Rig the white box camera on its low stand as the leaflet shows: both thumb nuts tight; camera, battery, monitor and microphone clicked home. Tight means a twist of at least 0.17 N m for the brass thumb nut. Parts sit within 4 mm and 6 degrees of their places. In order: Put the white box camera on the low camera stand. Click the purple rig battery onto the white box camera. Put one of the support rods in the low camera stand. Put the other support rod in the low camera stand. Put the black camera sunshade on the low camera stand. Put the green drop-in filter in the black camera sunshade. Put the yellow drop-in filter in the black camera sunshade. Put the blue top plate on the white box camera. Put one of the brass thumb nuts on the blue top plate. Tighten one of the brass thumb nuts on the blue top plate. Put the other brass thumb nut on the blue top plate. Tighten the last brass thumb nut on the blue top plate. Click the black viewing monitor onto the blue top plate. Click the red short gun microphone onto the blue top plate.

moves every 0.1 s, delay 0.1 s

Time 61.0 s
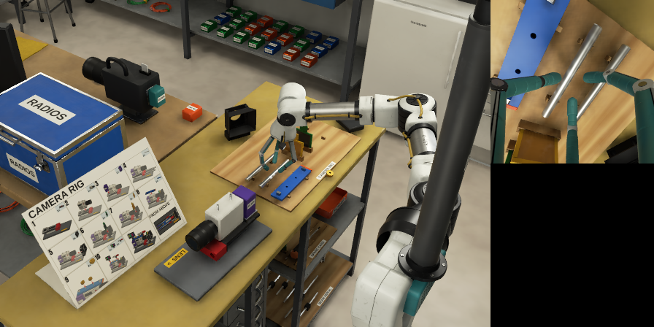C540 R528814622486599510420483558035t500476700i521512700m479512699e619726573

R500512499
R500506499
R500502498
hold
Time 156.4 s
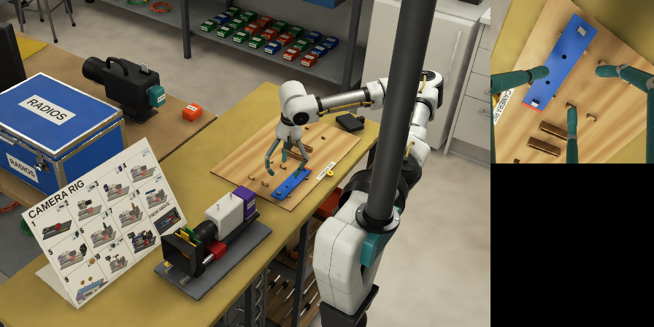C540 R538807613498600503417497556072t500457699i537521700m463521700e629721595

R506501500498502498500
hold
hold
hold
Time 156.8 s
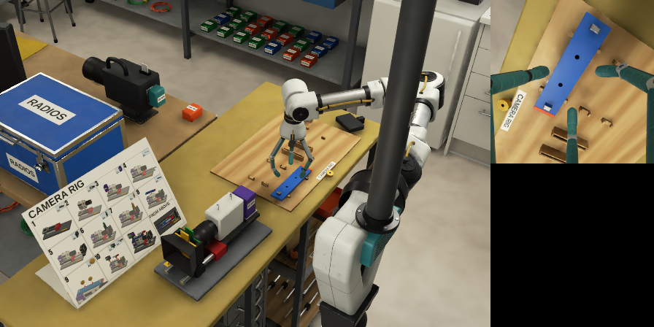C540 R541808613501600500419501558072t500457699i537521700m463521700e629721595

R500503498
R500508498
R501515498500501500500
R501520498
R501523498
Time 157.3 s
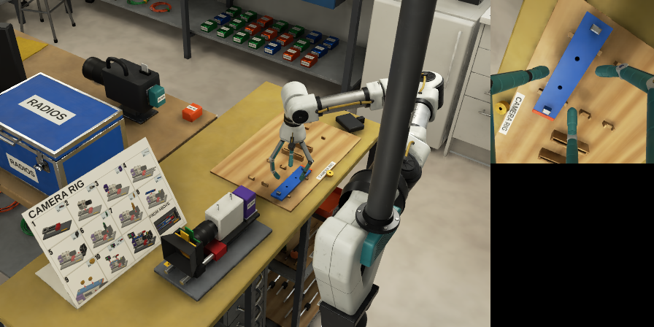C540 R541812613501600500419501559072t500457699i537521700m463521700e629721595

R500522498
R500518499
R500512499500500501500
R500507499
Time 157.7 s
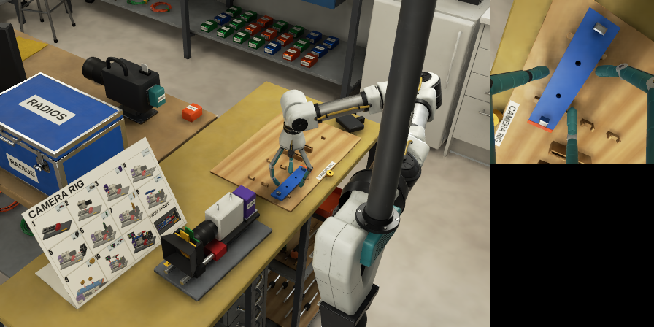C540 R541819613501600499419501559072t500457699i537521700m463521700e628722596

hold
hold
R501499498t500503500i497499500m503499500
Rt500508500i492496500m505497500
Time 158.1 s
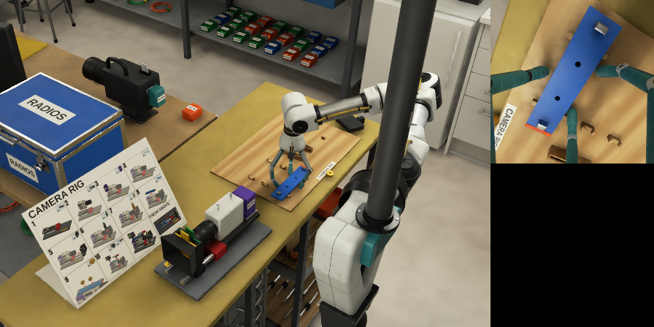C540 R541820613500600499419500559071t500458699i537521700m464521700e628722596

Rt500505500i495497500
Rt500505500i495497500m505497500
Rt500501500i499499500m501499500
Rt500505499i494496498m506496498
Rt500509498i489493497m510493497
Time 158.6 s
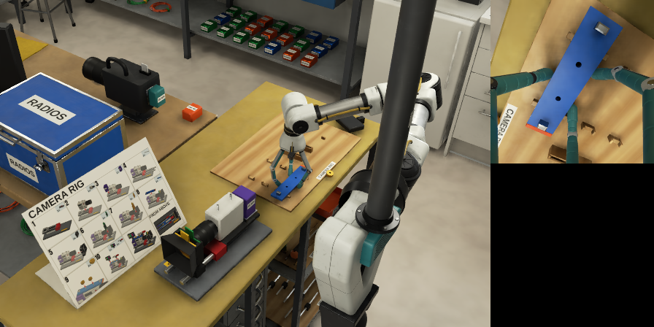C540 R541820613500600499419500559058t500464699i530518700m469518700e628722595

hold
Rt500510498i493493499
R500497498i496493499m504493499
R500495498i497492499
R500490499
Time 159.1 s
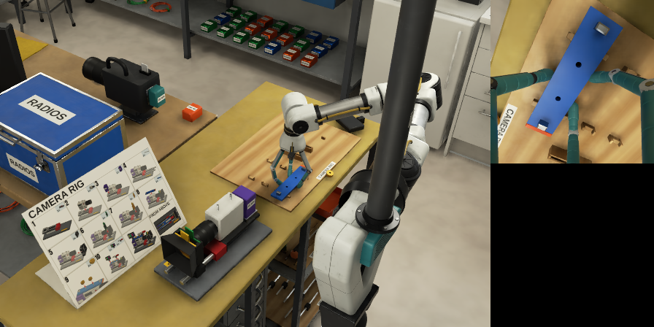C540 R541820613500600499419500559052t500465699i525517699m474517698e628722595

R500485499
R500481499i497492499m503492500
R500478498
R500479498
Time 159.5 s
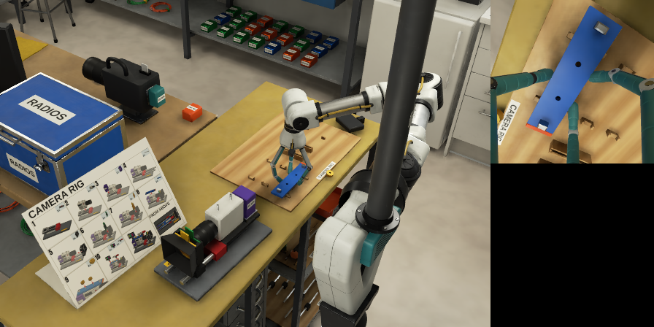C540 R541815613500600499419500559052t500464699i525516699m474517699e629722595

R500483499i498492498m502492498
R500489499
hold
Ri499492500m501492499
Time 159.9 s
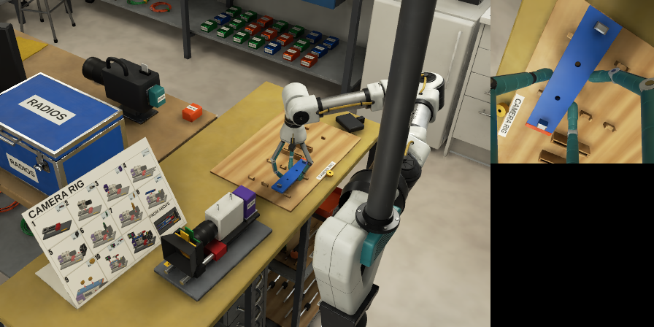C540 R541812613500600499419500559052t500464699i525516698m473516699e630722595

R500497498
hold
hold
hold
R498495496500496500500
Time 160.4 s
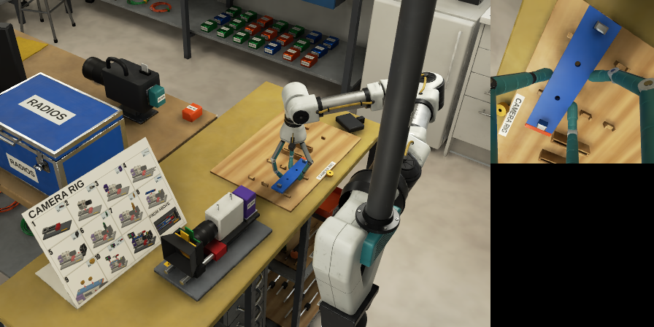C540 R541811613500600499419500559052t500464699i526516699m473516699e630722595

R496491493500491500500
R491483487500483500500
R487477481500475500500
R483470475500467500500e490491503
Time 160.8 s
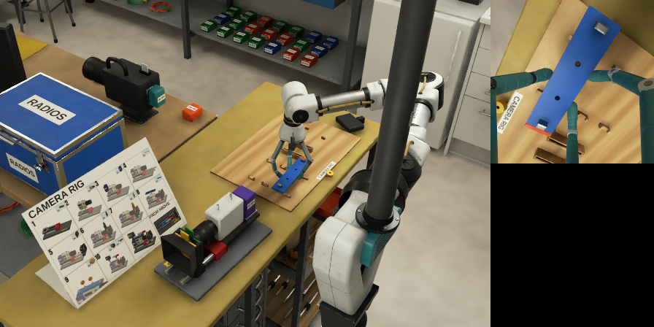C540 R539809611500600499413500550052t500464699i526516699m473516699e628721595

R480467472500462500500e486488505
R478465469500458500500e483486506
R477466468500457500500e482486506
R476469466500456500500e480484506
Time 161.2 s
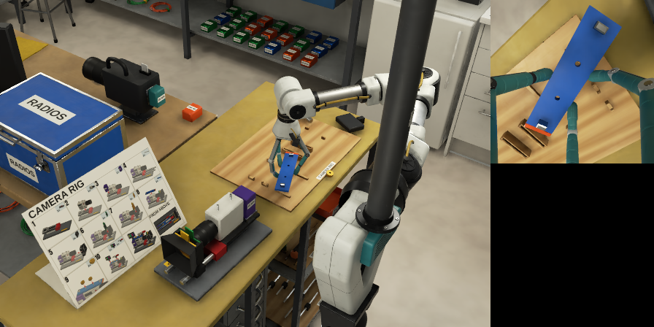C540 R533799603500600499401500511052t500464699i526516699m473516699e623717597

R476472465500457500500
R475474464500457499500
R475476464500457499500
R474477463500457500500
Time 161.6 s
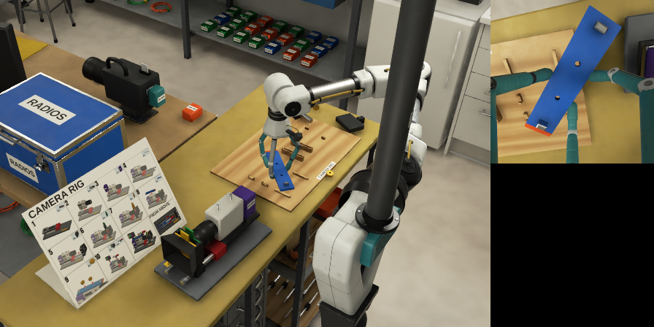C540 R526791592501600500406501465052t500464699i526516699m473516699e615711599

R474478463499457500500
R474478464499457500500
R475479465499457500500e471484503
R476480466500457500500e470482501
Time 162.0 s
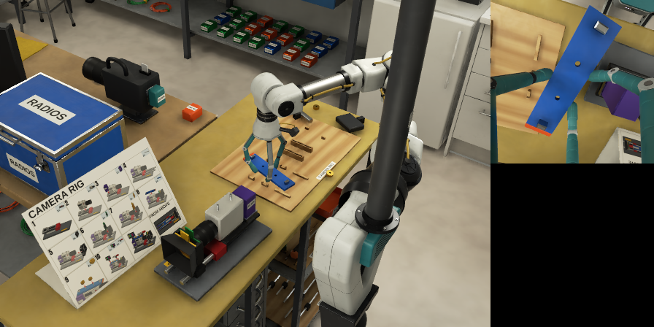C540 R517784581501600500432501426052t500464699i526516699m473516699e605706601

R477481467500456500500
R478481468500456500500
R479481469499456500500
R479481469499457500500
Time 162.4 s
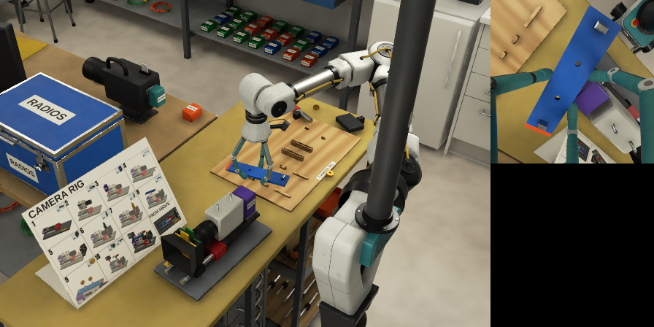C540 R510779571501600500474501404052t500464699i526516699m473516699e594701601

R479482469499457500500e471488497
R478484468499457500500e469487496
R477486467500457500500
R475489465500457500500
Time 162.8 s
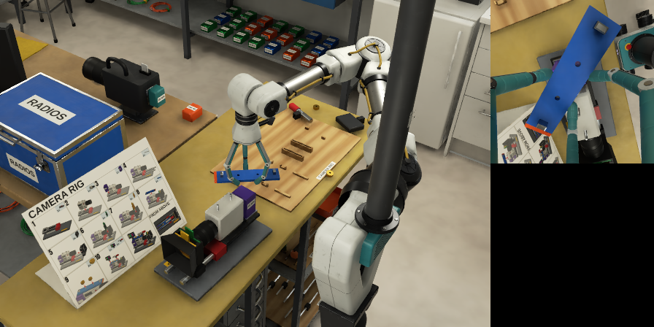C540 R503774562501600500520500402052t500464699i526516699m473516699e584696599

R474494463500457500500
R474498463499460500500
R476503465499464500500e464500493
R481508472499472500500e472501494
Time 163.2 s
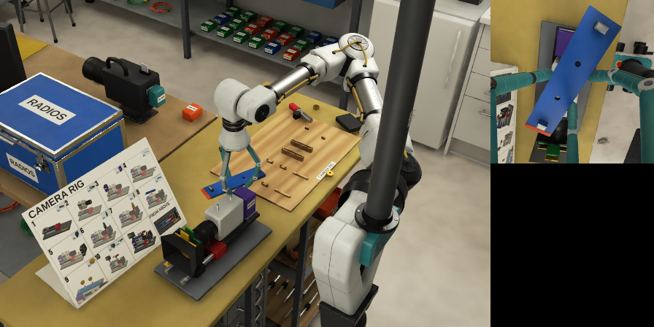C540 R495772551502600500561499421052t500464699i526516699m473516699e571695597

R486512479500480500500e480505497
R493512487500488500500e489506499
R497510493
R499506497500498501500
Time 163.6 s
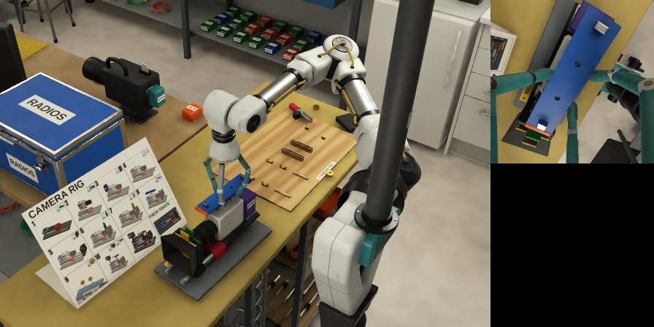C540 R491776545502600500577499436052t500464699i526516699m473516699e564696596

hold
hold
hold
hold
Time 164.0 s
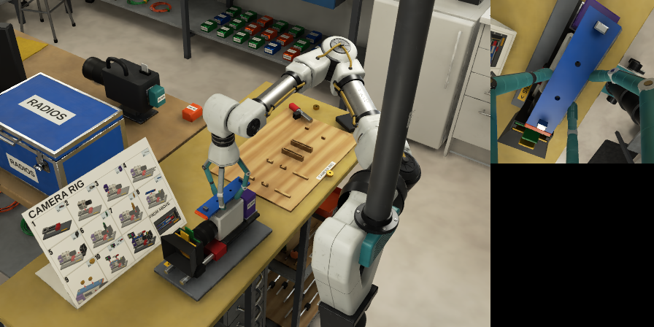C540 R491777545501600500578499437052t500464699i526516699m473516699e565697596

R501499499
R501500499
R501502499501500501500
R501504499
R501504498
R500504498
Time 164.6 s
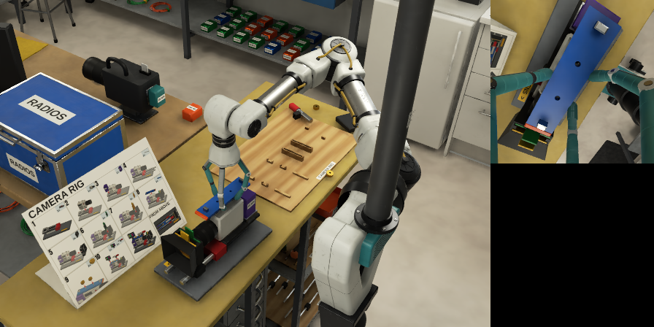C540 R491779545501600501578500437052t500464699i526516699m473516699e565697597

R500503498
R500502499
R500501499
hold
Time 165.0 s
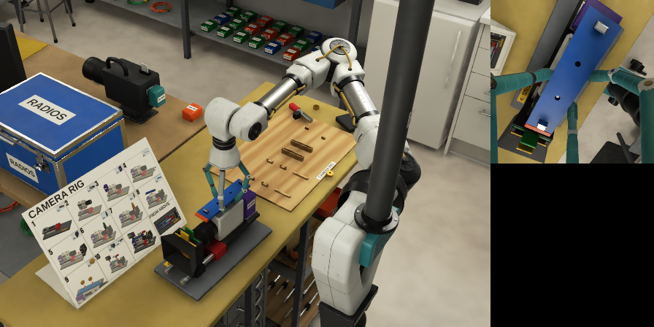C540 R491780545501600501578500437052t500464699i526516699m473516699e565698597

hold
hold
R500501498
R500503498
R501506498
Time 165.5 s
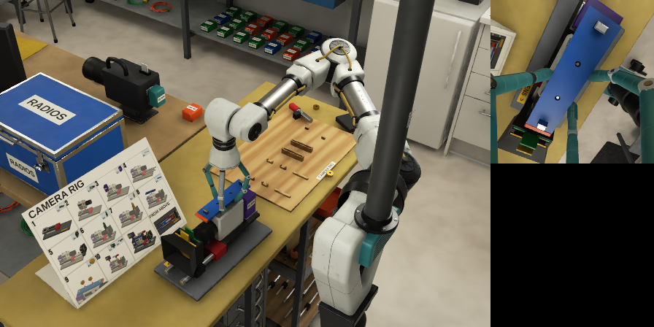C540 R491781545501600501578500437052t500464699i526516699m473516699e565698597

R501508498
R501507498
R500505498
R500502499
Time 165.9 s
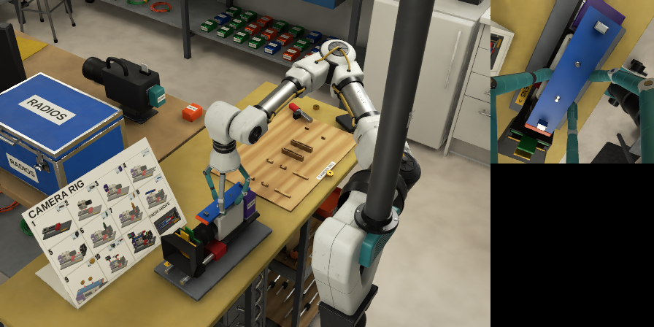C540 R491783545501600501578500437052t500464699i526516699m473516699e564700597

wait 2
R500500499
R500499499t500508499i499494499m502495500
Rt500503500i500498500m501498500
Rt500499500i501500500m499500500
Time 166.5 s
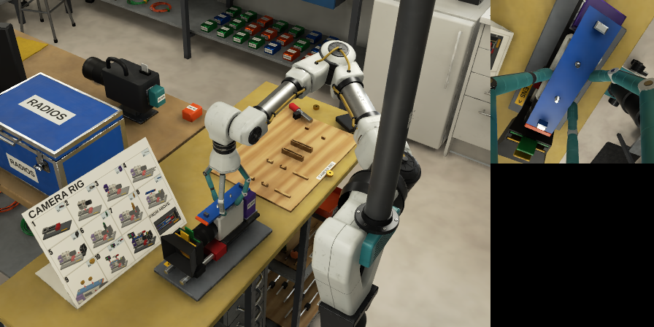C540 R491783545501600501578500437053t500463699i526516699m473516699e564700597

Rt500499500i501501500m499501500
R501499498t500499500i502501500m498501500
Rt500498500i503501500m497501500
Rt500495500i508503500m492504500
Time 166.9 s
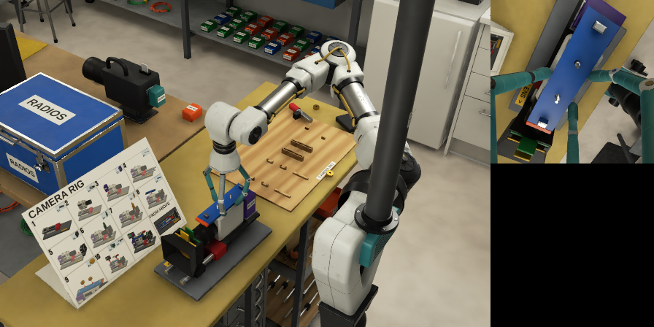C540 R491783545501600501578500437057t500461700i527517699m472517699e564700597

Rt500494500i510505500m489505500
Rt500497500m490505501
Rt500501500m493503501
R500498499i501500500m498501500
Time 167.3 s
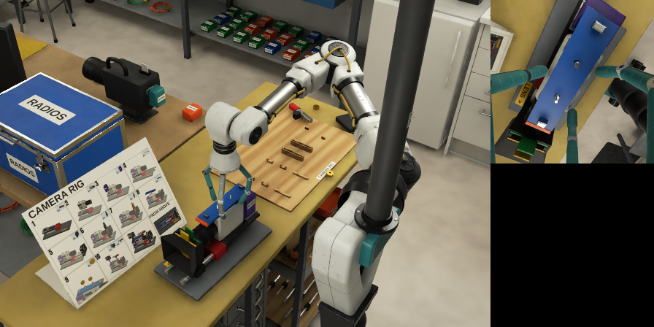C540 R491783545501600501578500437076t500456700i537522699m460523700e565700597

R500495499t500501500m502499500
R500491498m503498500
R500484498
R500477498
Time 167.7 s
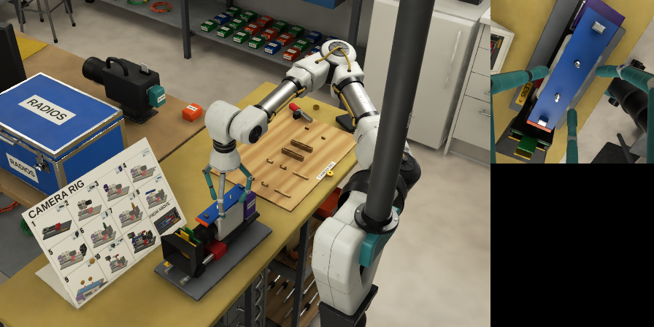C540 R491781545501600501578500437074t500457700i537521699m462522700e565699597

R500472498e506486498
R500471498
R500476498
R500482498
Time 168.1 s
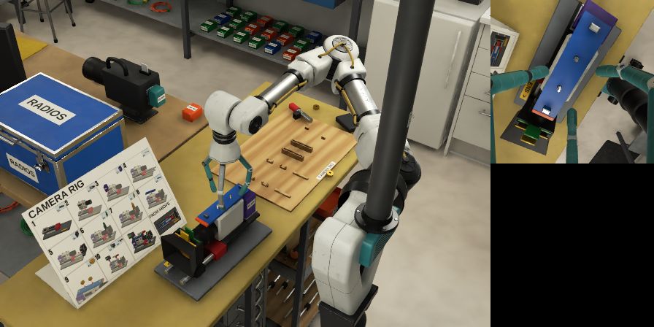C540 R491773545500600501578500437073t500457700i537521699m462521700e566695596

hold
R501494499
hold
hold
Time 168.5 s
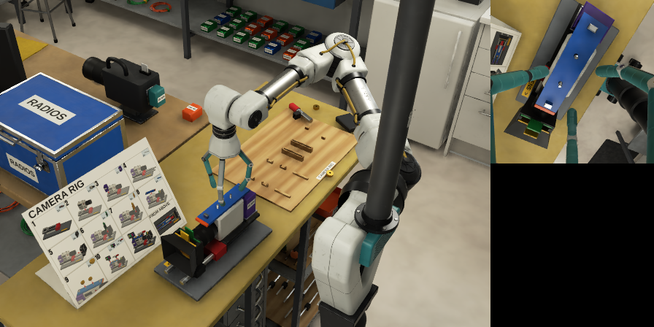C540 R491771545501600501578500437073t500457700i537521699m462521700e566694596

hold
R500499498 B500499500
B497494500
B492484500
B487472500
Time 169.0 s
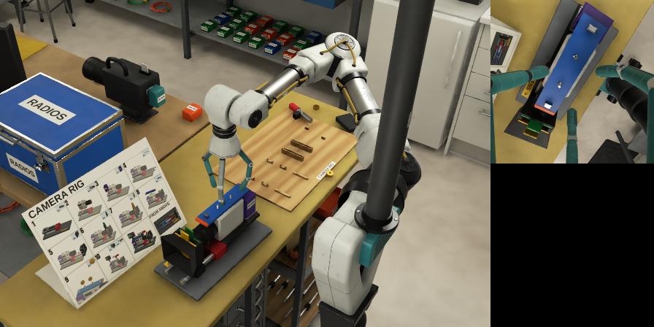C540 R492771545501600501578500437073t500457700i537521699m462521700e569694597

B482461500
B477452499
B474446499
B472443500
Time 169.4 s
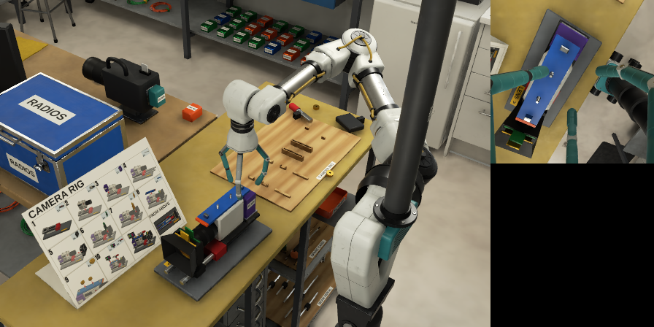C540 R509771555501600501578500437073t500457700i537521699m462521700e589694608

B471441500
B471442499
B473445499
B475450499
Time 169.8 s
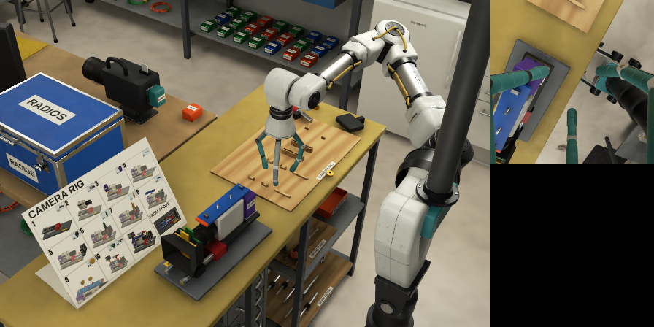C540 R534771569500600501578500437073t500457700i537521699m462521700e612694621

B479456500
B484466500
B489477500
B494489500
